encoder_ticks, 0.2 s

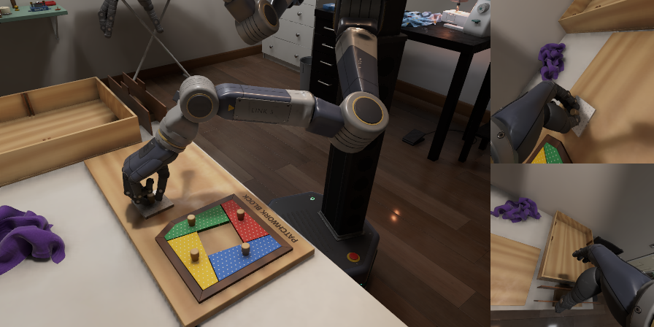R joints -50 85 31 62 -53 -98 7, 582 62 289, 0 0 -100, 100 0 0, 96, tips 15 -12 123, 21 106 124, 4 106 125, -13 107 122, -28 104 102. L joints 59 64 -69 74 56 -64 3, 604 375 38, 0 0 -100, -100 7 0, 9, tips 15 -32 125, 24 -56 126, 6 -57 126, -10 -41 65, -22 -39 59. Torso joints 520. Camera 579 989 506, -23 -80 -56, -96 28 -1
1479,3013,2404,2748,1446,931,2129,96,15,-12,123,21,106,124,4,106,125,-13,107,122,-28,104,102,2720,2773,1264,2890,2687,1321,2083,9,15,-32,125,24,-56,126,6,-57,126,-10,-41,65,-22,-39,59,520

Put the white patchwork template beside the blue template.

1479,3013,2403,2749,1446,930,2128,96,15,-12,123,21,106,124,4,106,125,-13,107,122,-28,104,102,2720,2782,1272,2895,2692,1309,2086,0,15,-35,124,24,-55,125,6,-55,125,-10,-41,65,-21,-39,58,520
